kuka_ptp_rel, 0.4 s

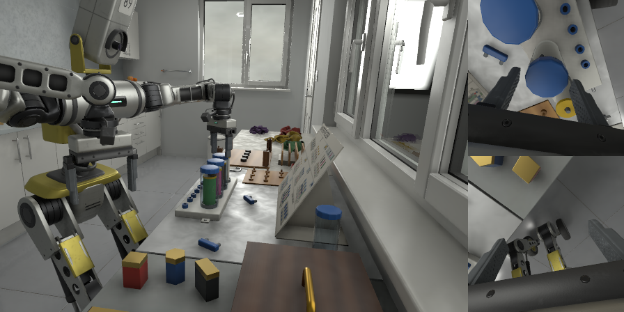R joints 129 58 -125 123 -73 79 -106, 361 -240 181, 0 0 -100, -30 -95 0, 110. L joints 106 77 -101 130 96 -91 -57, 323 290 160, 1 0 -100, -94 34 -1, 69. Torso joints 325. Base. Camera 895 -660 420, -46 85 -24, 87 49 3

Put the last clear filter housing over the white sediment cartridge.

L: PTP_REL {A1 0.60, A2 -0.07, A3 2.87, A4 -0.54, A5 2.62, A6 -2.45, A7 27.50}
